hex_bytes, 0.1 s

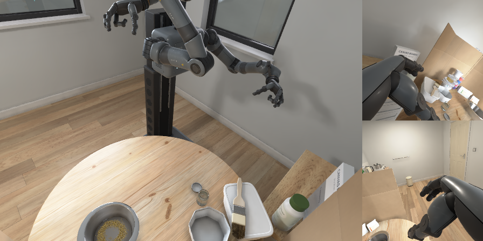R -200 241 781, -2 67 -74, -98 -17 -13, 73, tips 17 2 124, 28 91 125, 6 91 125, -13 40 67. L 457 528 819, -74 35 -57, -58 11 81, 96, tips 17 13 122, 29 -106 123, 6 -107 125, -13 -40 67. Camera 846, 5 65 76, 100 -8 0

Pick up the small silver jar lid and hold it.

85D70C8647288407FC3E0800800800800800800800800800800800800800800800800800800000800800800800800800800800800800800800
